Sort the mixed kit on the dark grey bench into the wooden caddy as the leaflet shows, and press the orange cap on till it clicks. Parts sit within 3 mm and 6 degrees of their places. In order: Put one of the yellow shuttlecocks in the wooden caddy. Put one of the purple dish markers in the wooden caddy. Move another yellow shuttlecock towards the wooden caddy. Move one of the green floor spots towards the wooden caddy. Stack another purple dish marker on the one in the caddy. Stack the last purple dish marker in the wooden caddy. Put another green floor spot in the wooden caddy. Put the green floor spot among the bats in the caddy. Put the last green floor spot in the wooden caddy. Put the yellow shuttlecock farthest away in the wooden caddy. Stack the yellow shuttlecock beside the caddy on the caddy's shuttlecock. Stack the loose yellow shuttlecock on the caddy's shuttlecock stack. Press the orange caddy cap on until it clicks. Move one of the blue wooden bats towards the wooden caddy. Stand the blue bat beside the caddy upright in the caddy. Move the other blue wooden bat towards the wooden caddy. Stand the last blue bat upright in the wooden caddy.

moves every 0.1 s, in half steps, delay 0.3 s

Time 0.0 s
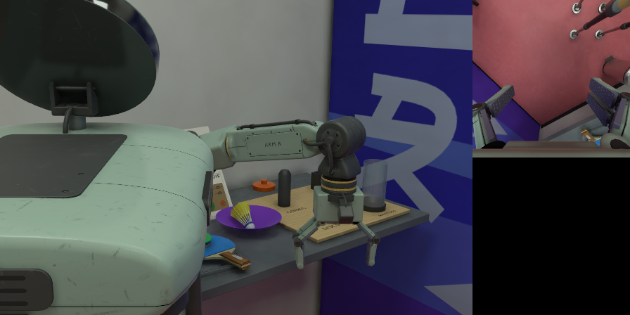C515 R547619492500600500400500500120e474581540

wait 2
B500497501
B501494503
B502492505
B502490506
B502487507
B503484508
B503481510
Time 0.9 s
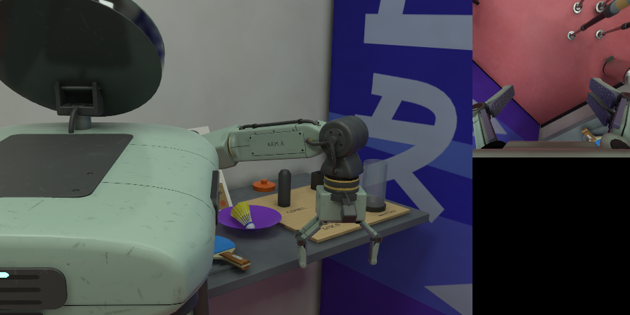C515 R549619494500600500400500499120e476581541

B504479511
B504477512
B504474514
B505472515
B505470516
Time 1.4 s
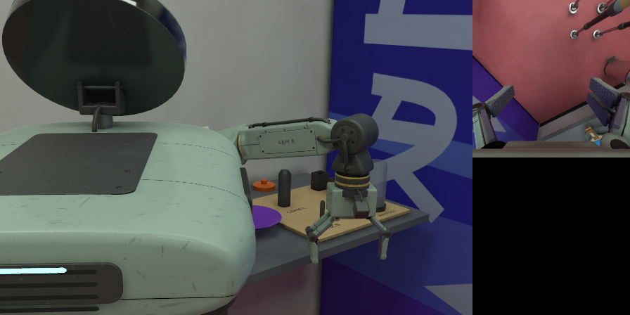C515 R555619499500600500400500495120e479581543

B506468517
B506466518
B507464519
B507463520
B507461521
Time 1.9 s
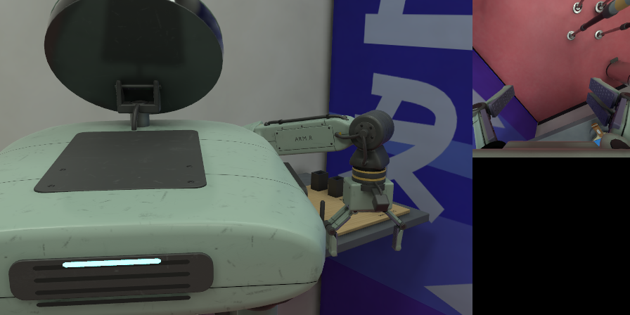C515 R565619508500600500401500489120e487581548

B507460522
B508458522
B508456523
B508456523
B508455524
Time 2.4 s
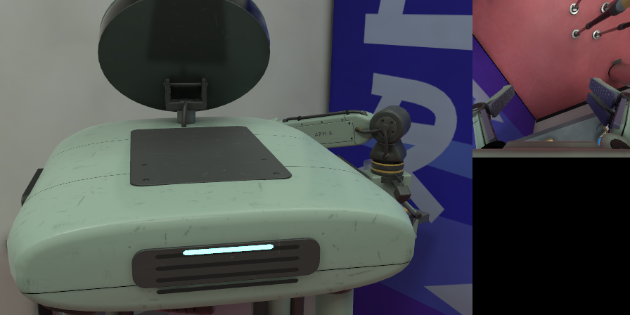C515 R578619521500600500402500482120e496581555

B509455525
B509454525
B509453525
B508454524
B509453526
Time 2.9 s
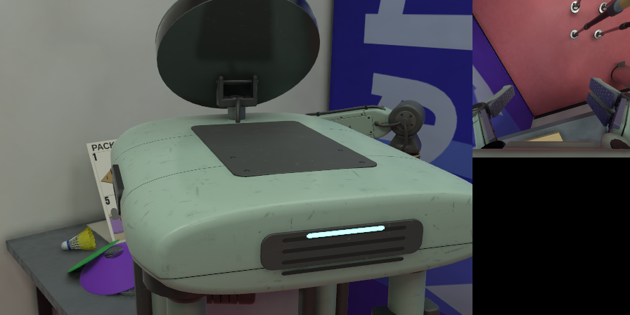C515 R591619538500600500404500473120e507581564

B509453525
B509453525
B509454525
B508454525
B508456523
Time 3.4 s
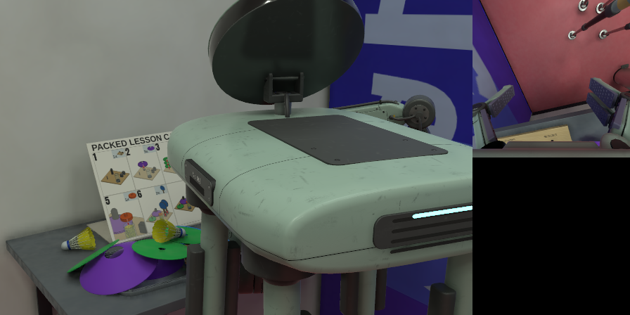C515 R603619556500600500407500464120e517581575

B508456523
B508457523
B508457523
B508459522
B507460521
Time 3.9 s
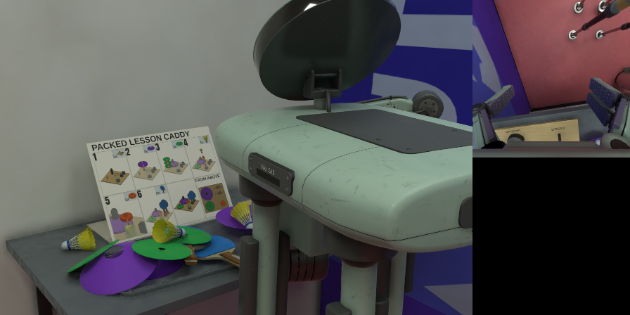C515 R613619575500600500410500456120e525581586

B507462520
B507463520
B506466519
B506467518
B505470516
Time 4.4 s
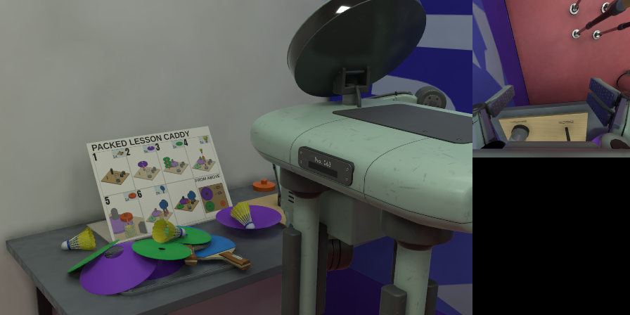C515 R620619592500600500414500449120e532581596

B505471515
B505474514
B504476513
B504479511
B503481510
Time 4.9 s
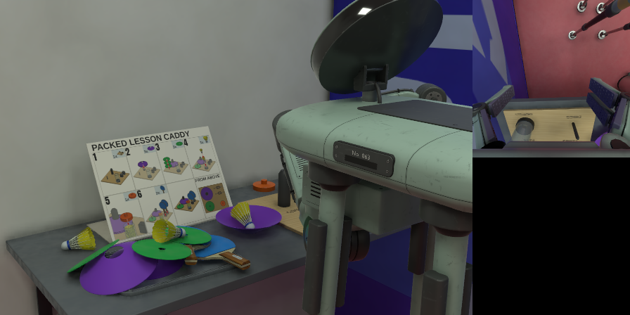C515 R625619606500600500417500444120e537581605

B503483509
B502486508
B502489506
B502491505
B501494503
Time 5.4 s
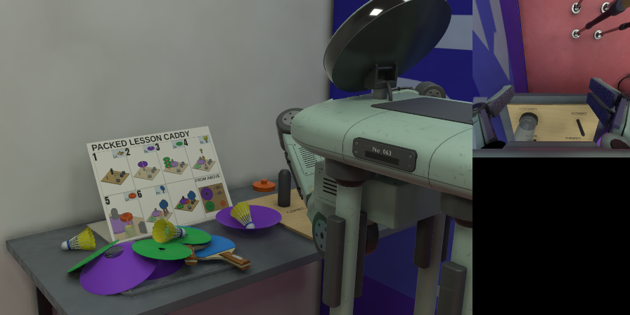C515 R628619616500600500420500441120e540581611

B500496502
hold
hold
hold
hold
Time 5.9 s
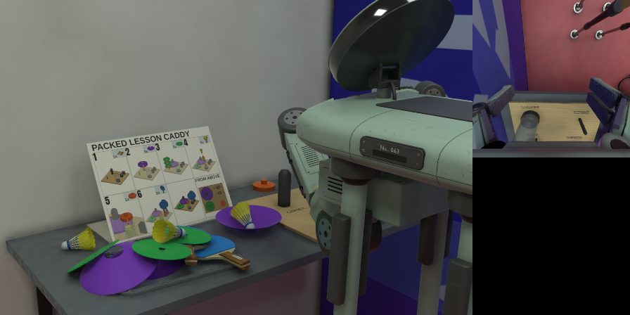C515 R628619618500600500420500440120e541581613

R476498496
R445496493
R414492489
R393490485
R382488483
R375488483
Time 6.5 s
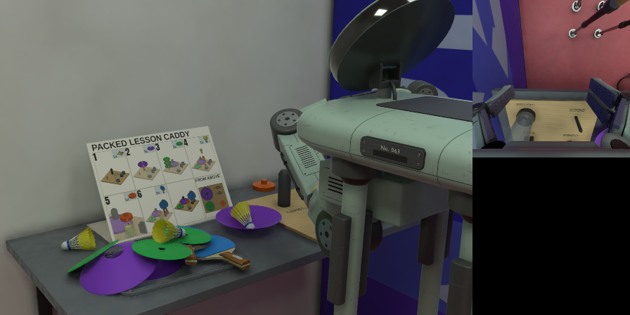C515 R621619617500600500420500440120e536582612

R373488482499502502500e391504425
R375488483e396498411
R378488483e405494400
R377490484e412488383
R376488482e424490379
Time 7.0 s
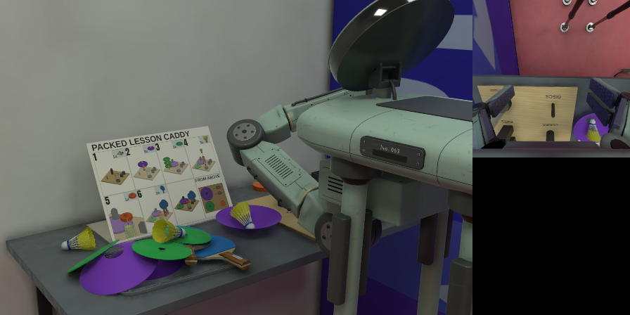C515 R586615612501600501420501440120e503586594

R373488482e434494374
R375488483e447488368
R379488484e461496380
R382488483e471498386
R386490485e483496394
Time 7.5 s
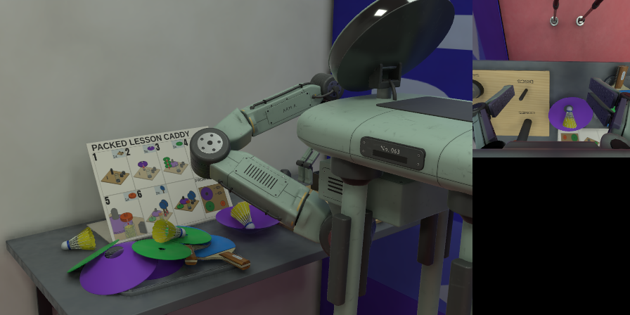C515 R556613609501600501420501440120e485585568

R411492487e495488416
R439494491e499494450
R469496496499502502500e500498481
hold
R499500502
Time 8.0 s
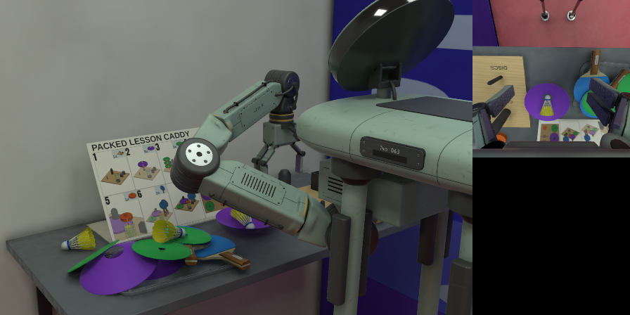C515 R529610604501600500420501441120e478585539

hold
hold
R490508522503500502464
R478516545505500503500
R466524571507500504500
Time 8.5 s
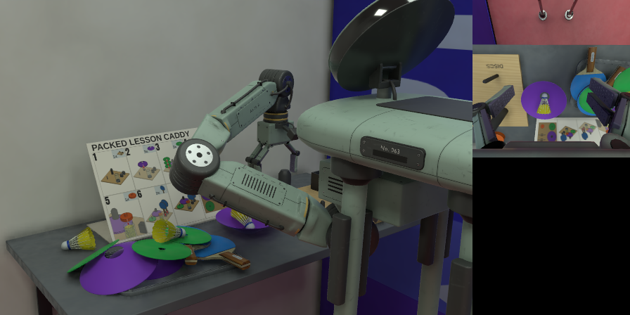C515 R526610604500600500419500441120e478585537

R457530589508500505500
R451534602509500508500e502512549
R449536605511500509500e503512550
R449534600512500508500e504512548
R452530595512500508500
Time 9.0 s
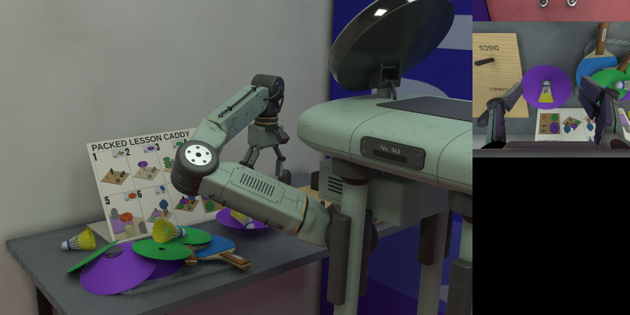C515 R518616621497600505419500441093e478587544

R464524574510500507500
R476516551
R487508527505500503500
hold
hold
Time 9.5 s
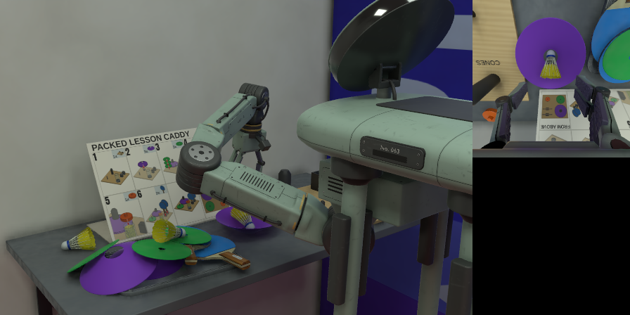C515 R507623644491599512419500442084e479591557

hold
hold
R495524504497502498500
R492548509493502496500
R490568512493502493500e493532510
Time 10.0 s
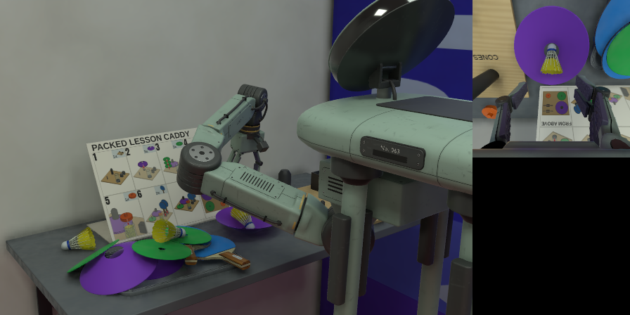C515 R506624646490599513419500442084e479592558

R490570512494502494500e495530511
R491560511495502497500
R495546508497502498500
R497536505
R499532502
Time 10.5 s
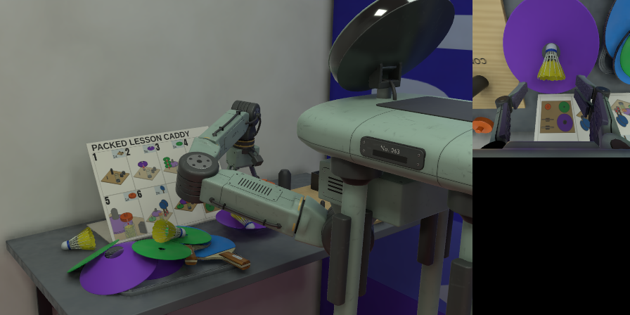C515 R504639649495600508418500443084e478599561

R499532502
R499528502
R499516502
R500506500
hold
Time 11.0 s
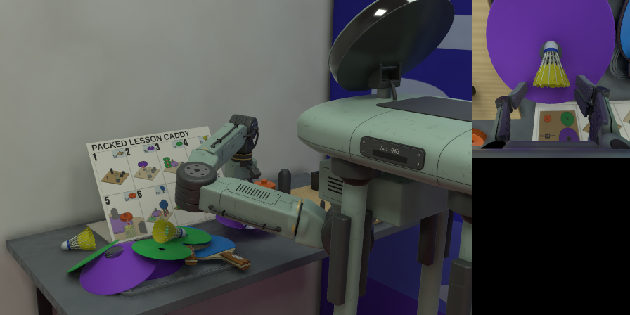C515 R503648650495600507417500444084e477604561

R500500500500500500473
hold
hold
hold
hold
hold
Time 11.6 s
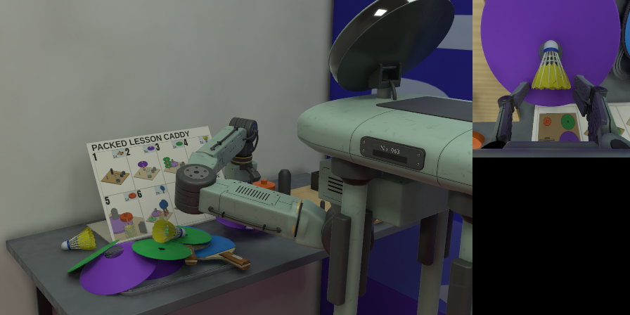C515 R503649650495600507417500444076e477605561

hold
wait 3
R500476500
R502450501e507472504
R516434505498498499500e513460513
R535436513496492495500e521458530
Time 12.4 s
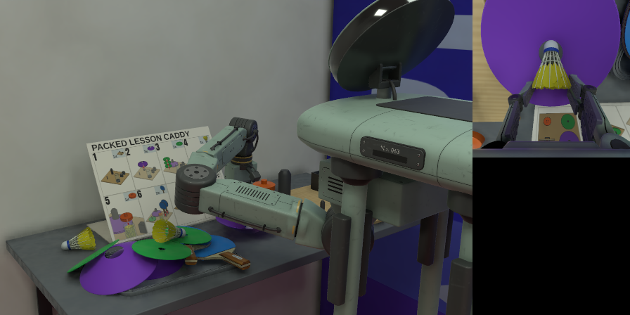C515 R503649650495600507417500444060e477605561

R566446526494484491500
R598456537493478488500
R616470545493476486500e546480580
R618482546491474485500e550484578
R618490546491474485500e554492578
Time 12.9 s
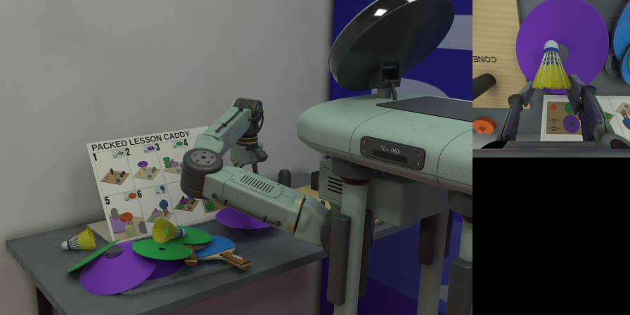C515 R511634652499600505421502439060e481596568

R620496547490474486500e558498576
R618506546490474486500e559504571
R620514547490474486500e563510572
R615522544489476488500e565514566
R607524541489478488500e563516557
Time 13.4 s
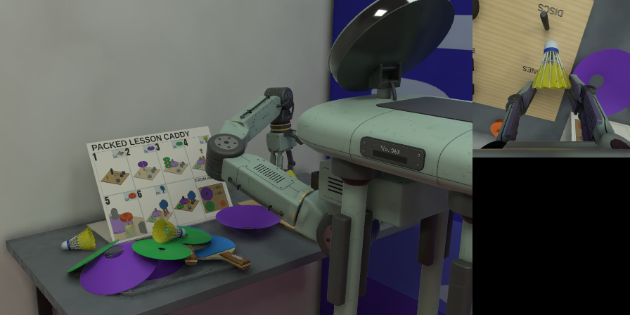C515 R542629664511599497438504422059e495593589

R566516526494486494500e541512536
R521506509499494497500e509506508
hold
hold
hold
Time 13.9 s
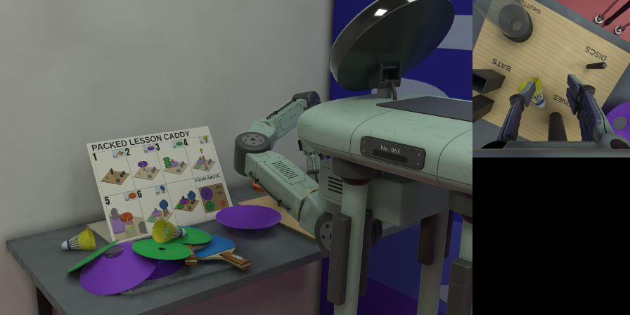C515 R569634675521597490455500411057e512595605

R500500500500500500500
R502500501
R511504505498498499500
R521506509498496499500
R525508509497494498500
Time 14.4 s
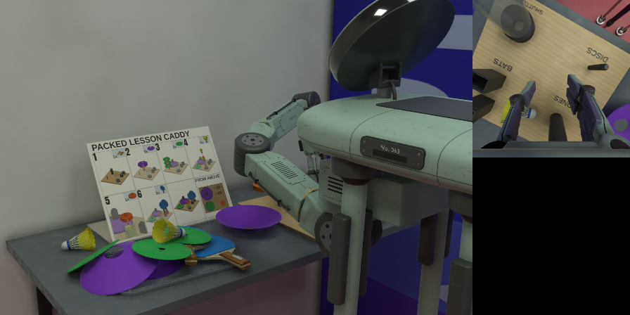C515 R569634675522597491456501410057e511596605

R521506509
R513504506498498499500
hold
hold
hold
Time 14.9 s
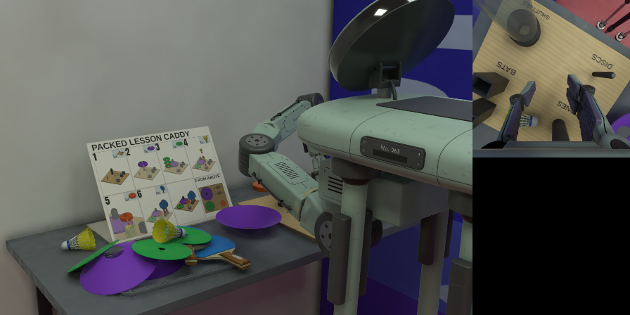C515 R574635677524597489459500409057e515597607

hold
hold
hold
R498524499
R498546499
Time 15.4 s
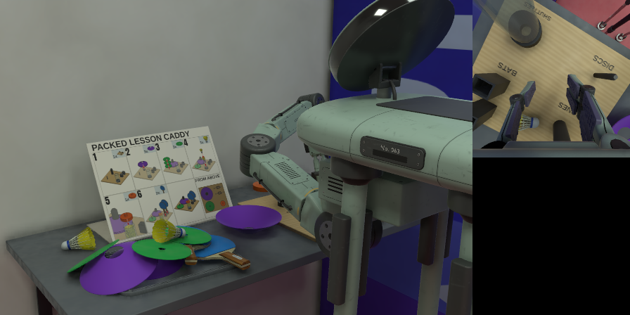C515 R574635677524596489459500409057e515597608

R498558499e484524495
R500554500
R500542500
R500532500500498500525
R498518499
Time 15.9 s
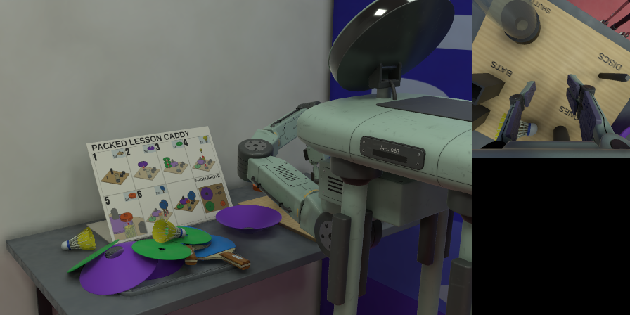C515 R574645677524597489459500409057e513602608

hold
hold
hold
hold
hold
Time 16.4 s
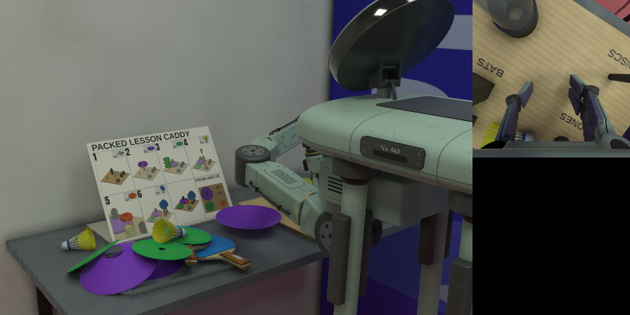C515 R574650677524597489460500408069e512604607

hold
R496478502
R490456505
R487442506
R487438506502502501503e509466497
R490434508503508499500e516464501
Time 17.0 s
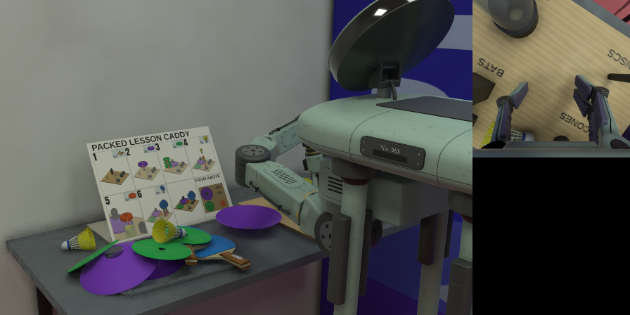C515 R573647677524596489460500408082e512602607

R490434512506516499500e519470503
R488454518513532499500e517482506
R489480524518544498500e512496508
R491496525518550498500e508504505
R490498527520552499500e509506508
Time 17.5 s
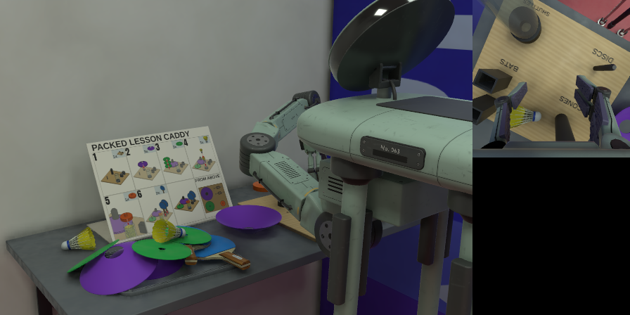C515 R571632679524597490454502411085e515596608

R490498527520552499500e508504505
R491498528520552499500
R493498526519550500500
R491498525521550501500
R491500525521552501500
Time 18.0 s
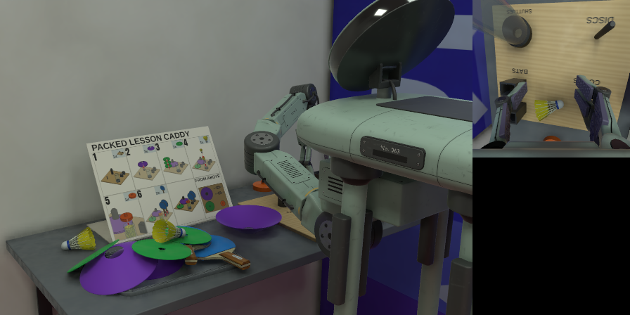C515 R567629686523597497418517445085e519596610

R490498527519552503500
R490498527519552503500e508494503
R491498525519550503500e504494501
R488498526518550505500
R490498527520550506500
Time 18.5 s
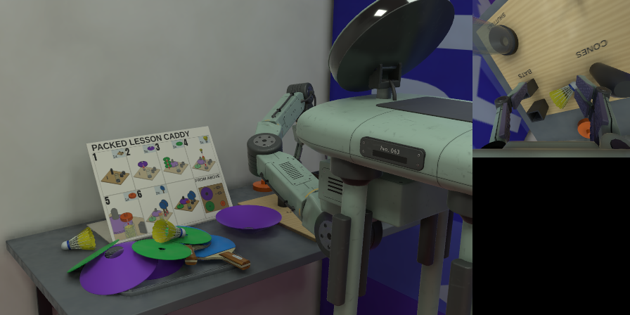C515 R565628693522598503403522488085e521598611

R493498526520552506500
R491498525519552508500
R491498525518552509500
R490498527518550509500
R492498523517546506500
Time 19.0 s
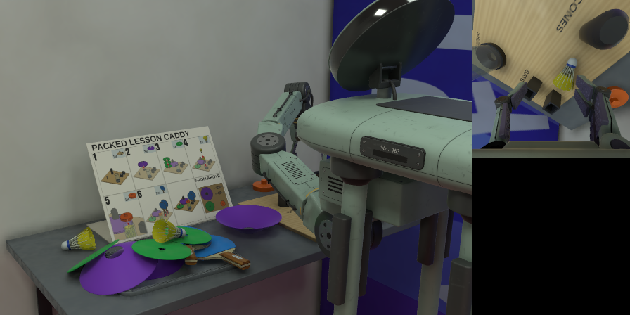C515 R563628700521597510408516537085e523597612

R494498520515540507500e506496502
R494500513509524504500e503492502
hold
hold
R500498500
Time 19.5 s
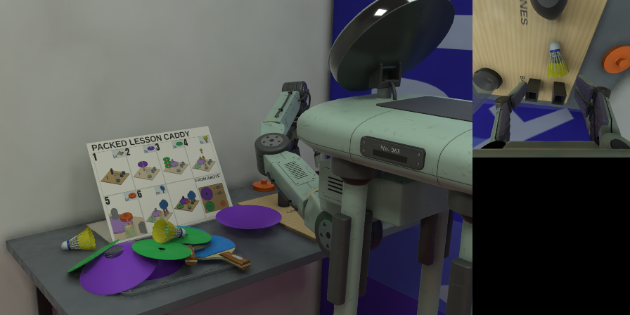C515 R560627706520597516435501576085e526597614

hold
hold
hold
R503522507500492500500
R507546512500482500500
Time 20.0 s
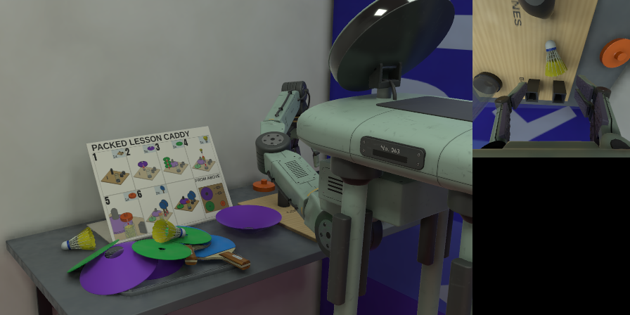C515 R560627707520597516436500577085e526597614

R509562515500478500500
R508564517500476500500
R506552513500484500500
R506540509502490501500
R506532506
